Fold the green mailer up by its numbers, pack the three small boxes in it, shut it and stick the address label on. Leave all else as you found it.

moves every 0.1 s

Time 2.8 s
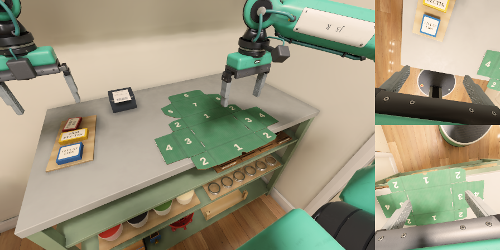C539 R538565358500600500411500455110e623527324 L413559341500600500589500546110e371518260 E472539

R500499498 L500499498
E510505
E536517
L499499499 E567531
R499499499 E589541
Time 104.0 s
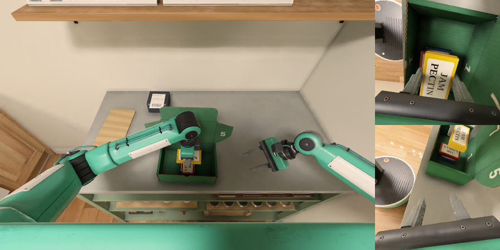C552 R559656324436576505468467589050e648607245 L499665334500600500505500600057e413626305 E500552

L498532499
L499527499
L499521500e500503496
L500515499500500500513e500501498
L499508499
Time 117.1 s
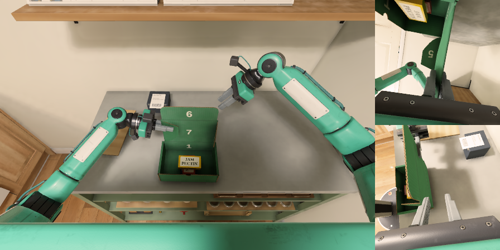C552 R529619368444583504506500600029e622604300 L485641356597523495505500600008e390636276 E500552

R459489501499500487500
R454493501500500490500
R451498500500500492500
R450499500500500493500
R450499500500500494500
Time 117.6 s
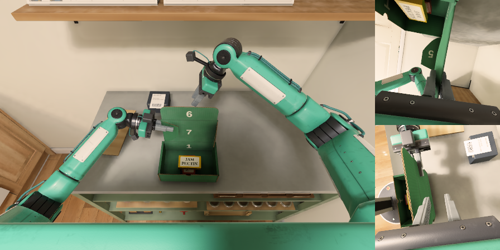C552 R503616369460592503506500600029e600599318 L485641356597523495505500600008e390636275 E500552

R452499500500500494503
R463499496500500495524
R481499491
R494500487500500500519
R499503484500500500500
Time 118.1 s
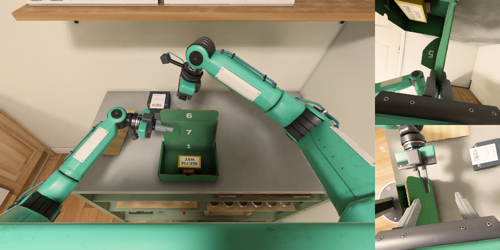C552 R490617366466594503507499600071e586597324 L484641356597523495505500600008e390636275 E500552

R500507481500500500503e505504497
R499512479
R499518480500500500495
R499522484
R499523486500500500476
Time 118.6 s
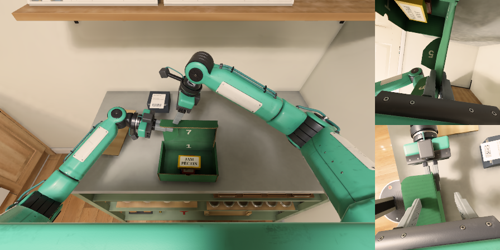C552 R489624357466594502506500600058e589601321 L484641356597523495506500600008e390636276 E500552

R499520485
R500515489 L501499499500500500540
R500507493 L501499500500500500540
R500503497 L501499500499500500540
L501499499499499500535
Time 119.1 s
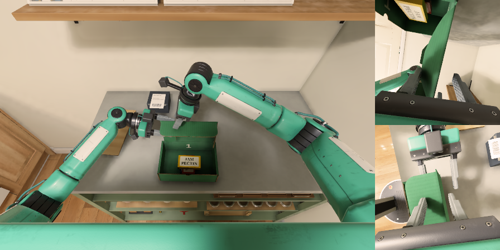C552 R489628353466594502506500600045e590605319 L484641356597523495505500600073e390636276 E500552

hold
hold
L488500500
L466501501
R500505500 L452503502
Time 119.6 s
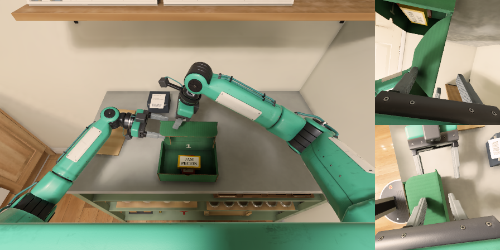C552 R489628353466594502506500600045e589605319 L475641357597523495505500600080e387635274 E500552

R500512500 L450504503500501501497
R500515496500500500494 L462507506501501505478
R500513489500500498500 L480513510501500511500
R501511485501501497492 L492518512501500515476
R500510483501500497500 L497520513501501518500
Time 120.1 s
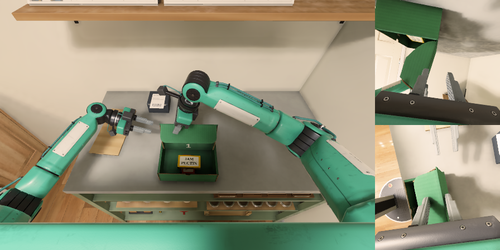C552 R489633348469595502507500600032e590607318 L460648362592539495506500600034e380629276 E500552

R500509487500500498500 L500521513501500518474
R500507493 L502521514501500518500
L507523511501500516487
L515525507501500512500
L525528501500500507500
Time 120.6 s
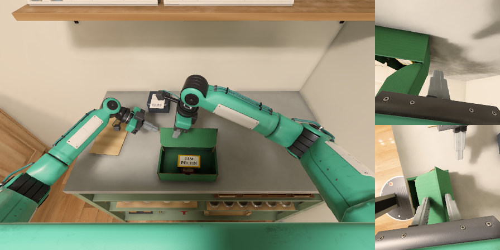C552 R489635346471596502506500600032e589608317 L465662368577563495506500600000e383626285 E500552

L534531497500500503500
L538532494
L537531492e523513503
L530526488
L519518484
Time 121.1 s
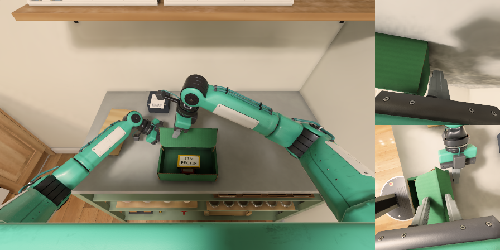C552 R488634345470596502506500600032e589608317 L482678363576564495506501600000e394632287 E500552

L510510485
hold
L501500497
hold
hold
R500509492503499497500
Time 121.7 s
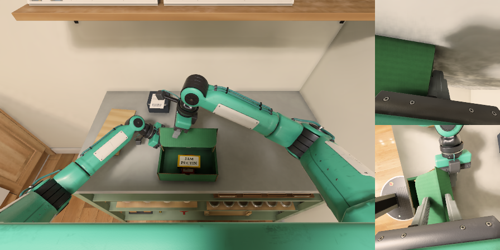C552 R488634345470596502506500600032e589608317 L484680361576564495506500600000e395634284 E500552

R500515483504498495503
R500518481506499495500
R500520481507500495500e495519489
R500521483508500495500e490530481
R500522485509501496500e490533478
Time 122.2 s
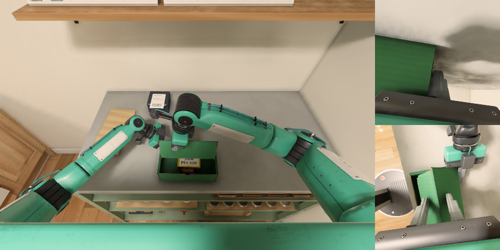C552 R488642335480597511504490599037e586616313 L484680361576564495506500600000e395634285 E500552

R500522487510501496500e493529478
R500523488511501496504e494526479
R500525489512501496500e494524479
R500525491511502495505e494522479
R500524493509502495500e495517482
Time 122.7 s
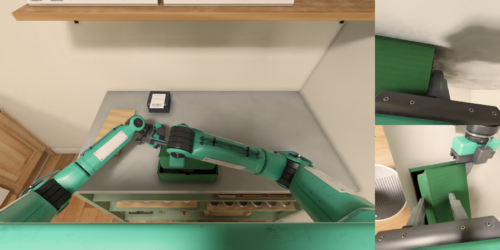C552 R488653328489595529504471596046e581630302 L484680361576564495506500600000e395634284 E500552

R500523495506501496500e497513487
R501515498
hold
R501502501501500500497
R501502501501500500496
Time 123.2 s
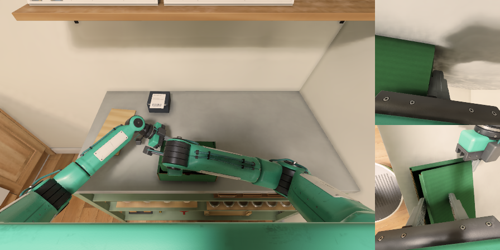C552 R488659327493594535504466594046e580633299 L484680361576564495506500600000e395634284 E500552

R501501501500500500509
hold
hold
hold
R501508494498501500512e498509489
R501514488495501499530e494518479
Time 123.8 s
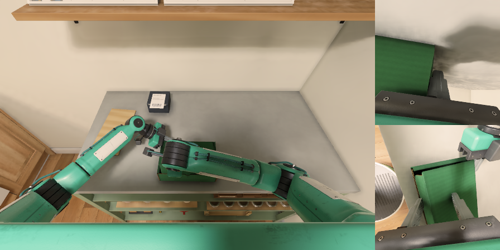C552 R488661325494594532504468595069e580634297 L484680360576564495506500600000e395634284 E500552

R501516485493500499500e492520474
R500517485492500500507e493518475
R501520487491500500500e497513481
R501521491492500500500 L500499500
R501513495
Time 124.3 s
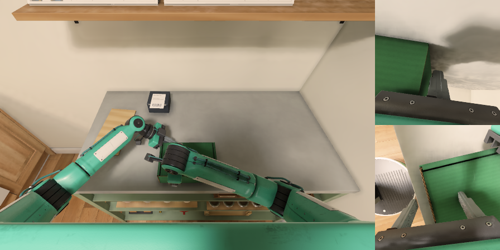C552 R487670319494598520505481598084e577643286 L484680361576564495506500600000e395634284 E500552

R501505497498500501500
hold
hold
L487481500
R501502497498500500496 L473463501
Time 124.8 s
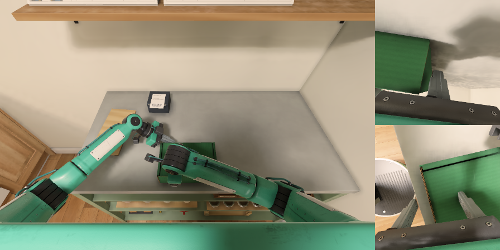C552 R487670319493598520505480598082e577643285 L480675361576564495506500600000e393633284 E500552

R503486498 L467458501501500501500
R508469500497499502480 L467461499503499501510
R521467506496499505500e518492507 L466469494507498503500
R534477511495499508480e535491501 L466479488511497505513
R541482513495498510500e543492494 L465485485514496506500
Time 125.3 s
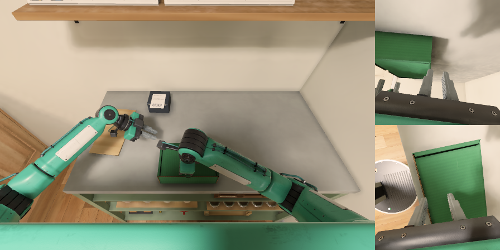C552 R498658322485598513504487599041e585640287 L461658358572569507502487599019e376625277 E500552

R542484513495498510479e544491490 L465488484516495507508
R541485514495498510500 L468490488516494507500
R541485515495498510479 L472493494516495507503
R542486515495498510500 L482498506516495507500
R539487514495499509500 L492501518516495507500
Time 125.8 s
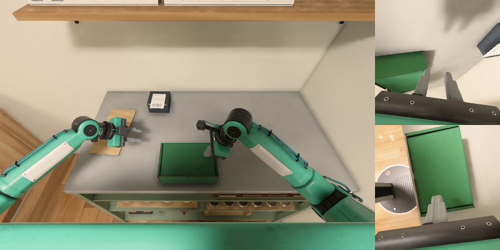C552 R521650331466594503502498600000e608635280 L447655357561571535497458591030e361617261 E500552

R525491508497499506500 L500505529516495507500
L505508536516494507500
R500500499 L506510539516494507500e522519514
L506510539516495507500
L507509539516495507500
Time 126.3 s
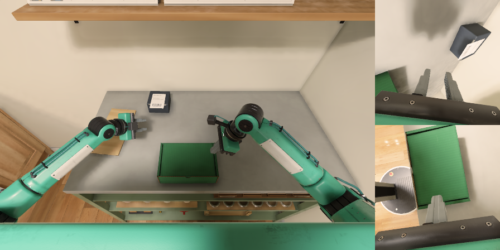C552 R524648332462593501501500600000e612633278 L449660377547563561496432573030e370626266 E500552

L508509539516494507500
L508509540516494507500
L507509539516494508500
L507510539517494508500e542522511
L507509537516494507500e543520511
